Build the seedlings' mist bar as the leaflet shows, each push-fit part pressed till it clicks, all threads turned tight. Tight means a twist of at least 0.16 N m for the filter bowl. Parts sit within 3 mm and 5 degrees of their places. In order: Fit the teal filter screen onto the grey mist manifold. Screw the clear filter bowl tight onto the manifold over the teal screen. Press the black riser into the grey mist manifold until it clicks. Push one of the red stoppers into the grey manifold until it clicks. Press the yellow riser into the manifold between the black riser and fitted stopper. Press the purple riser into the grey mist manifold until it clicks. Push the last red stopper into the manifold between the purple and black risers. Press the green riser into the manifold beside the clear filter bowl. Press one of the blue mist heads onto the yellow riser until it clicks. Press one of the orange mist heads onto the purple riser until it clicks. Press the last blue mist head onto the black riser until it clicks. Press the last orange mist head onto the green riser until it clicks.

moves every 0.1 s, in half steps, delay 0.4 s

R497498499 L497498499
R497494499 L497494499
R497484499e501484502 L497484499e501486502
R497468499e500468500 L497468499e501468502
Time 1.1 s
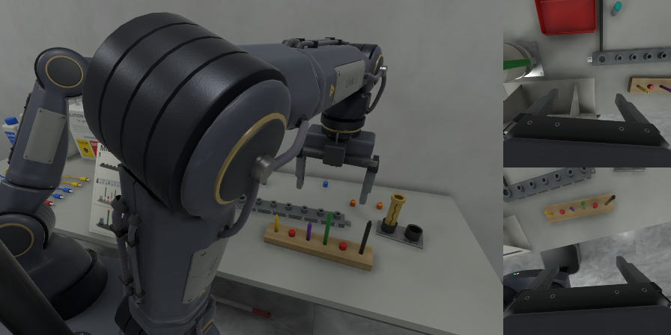C531 R537577349500600500590500457110e491513286 L470598426500600500590500456110e403524387

R497454499e500456500 L497454499e500456500
R497446499e500456500 L497448499e500456500
R497446499e501456502 L497448499e500456500
R497448499e501456502 L497448499e500456500
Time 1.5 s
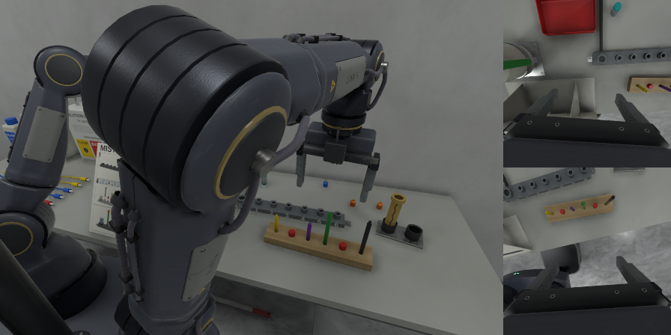C531 R537576349500600500590500457110e491512286 L470597426500600500590500456110e403523387

R497456499e501458502 L497456499e502458499
R497458499e501458502 L499458498e503458501
R497458499e501458502 L499458498e501458502
R496456497e500456500 L497456499e501458502
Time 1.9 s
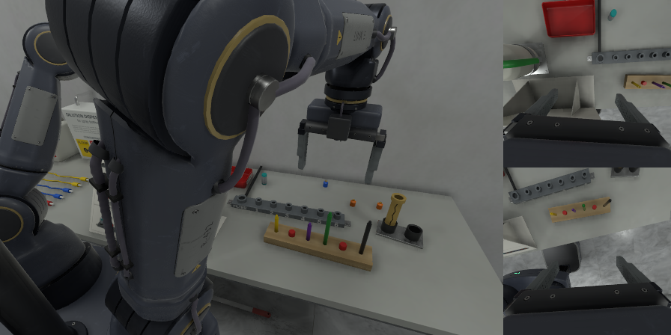C531 R537565349500600500590500457110e491503286 L470586426500600500590500456110e403514386

R496456497e500456500 L496456500e501458502
R497460499e501456502 L497460499e501458502
R497470499e503460501 L497472499e502462504
Re503476501 L497486499e503478501
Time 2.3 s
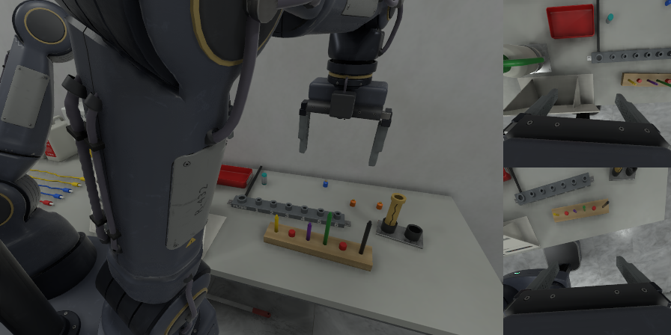C531 R537555349500600500590500457110e491494286 L470576426500600500590500456110e403505386

R497496499
hold
hold
hold
